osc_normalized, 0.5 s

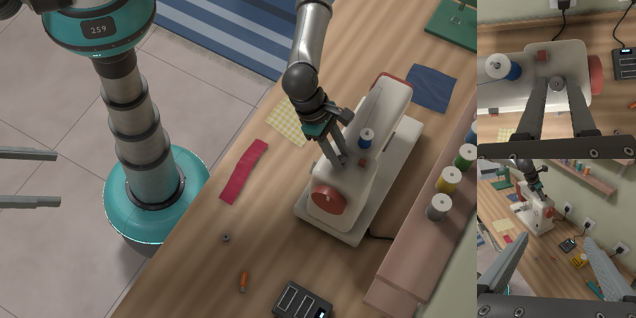R 437 -100 574, 2 90 -44, 100 2 8, 80. L 362 446 290, 34 36 -87, 73 -69 0, 26. Camera 971 135 1514, -47 7 -88, 20 98 -3

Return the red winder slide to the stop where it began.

[0.000, 0.000, 0.000, 0.000, 0.000, 0.000, -1.00, 0.076, 0.216, 0.097, 0.011, -0.005, 0.001, 0.46]
